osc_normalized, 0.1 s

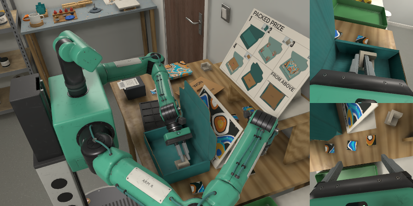R 577 -370 175, 1 22 -98, 100 0 1, 110. L 404 -200 65, 0 -80 -60, -100 0 0, 15. Base. Camera 77 -969 1020, 21 76 -62, 94 -33 -7

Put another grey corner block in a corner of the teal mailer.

[0.000, 0.000, 0.000, 0.000, 0.000, 0.000, -1.00, 0.000, -0.004, -0.059, 0.000, 0.000, 0.000, 0.99, 0.000, 0.000, 0.000]
